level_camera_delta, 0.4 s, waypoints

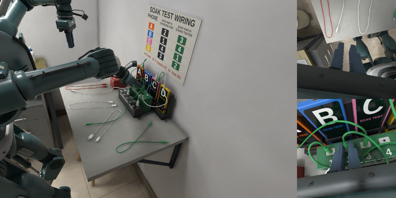R 9 480 863, 67 63 40, 51 0 -86, 9. L -355 294 860, 8 100 0, 9 0 -100, 13. Base. Camera 606, 8 55 83, 99 -14 0

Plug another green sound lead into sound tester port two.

R500510500498500503492 L501501501500500500500 B500500500
